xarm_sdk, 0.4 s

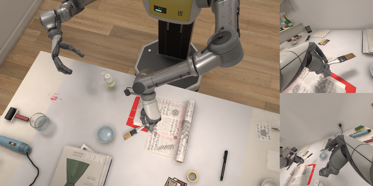R 560 -319 242, 15 87 -47, 99 -17 0, 79, tips 11 4 134, 25 99 136, 7 99 135, -12 99 131. L 703 55 88, 28 -19 -94, -65 -76 -4, 0, tips 18 -39 122, 19 -61 124, 7 -49 68, -11 -46 60. Camera 996 205 1142, -38 -19 -90, -32 94 -7
right.set_servo_cartesian([560.0, -318.7, 241.5, -179.9, -61.8, 80.3])
right.set_gripper_position(646)
right.move_thumb(10.9, 3.6, 134.0)
right.move_index(25.0, 98.8, 135.5)
right.move_middle(6.9, 98.6, 135.3)
right.move_ring(-11.5, 99.1, 131.4)
left.set_servo_cartesian([703.1, 54.6, 88.4, -177.3, -19.7, -41.7])
left.set_gripper_position(0)
left.move_thumb(17.8, -39.1, 122.0)
left.move_index(18.9, -61.1, 123.7)
left.move_middle(7.3, -48.9, 67.9)
left.move_ring(-10.7, -46.5, 60.2)

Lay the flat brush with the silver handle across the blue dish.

right.set_servo_cartesian([560.0, -318.7, 241.6, -179.9, -61.9, 80.3])
right.set_gripper_position(647)
right.move_thumb(10.7, 3.7, 134.0)
right.move_index(25.0, 98.9, 135.5)
right.move_middle(6.9, 98.7, 135.3)
right.move_ring(-11.2, 98.8, 131.4)
left.set_servo_cartesian([744.8, -36.4, 77.4, -177.5, -20.0, -54.4])
left.set_gripper_position(2)
left.move_thumb(17.8, -48.3, 118.2)
left.move_index(20.9, -52.1, 119.6)
left.move_middle(7.3, -49.0, 67.8)
